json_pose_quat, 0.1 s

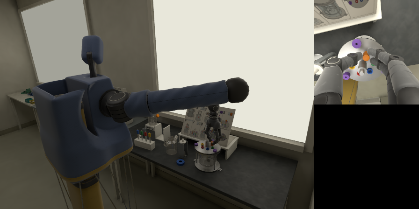R 707 -391 198, 0 0 -100, -14 -99 0, 16, tips 0 -23 176, 15 11 176, -15 21 178. Base. Camera -448 -1109 954, 63 71 -33, 73 -68 -6
{"arm": {"position": [0.707, -0.391, 0.198], "rotation": [0.002, 0.998, -0.069, 0.001], "gripper": 0.016, "thumb": [0.000, -0.023, 0.176], "index": [0.015, 0.011, 0.176], "middle": [-0.015, 0.021, 0.178]}, "base": [0.000, 0.000, 0.000]}

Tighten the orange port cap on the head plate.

{"arm": {"position": [0.705, -0.387, 0.196], "rotation": [0.001, 0.989, 0.150, 0.001], "gripper": 0.019, "thumb": [0.000, -0.022, 0.176], "index": [0.015, 0.019, 0.178]}}
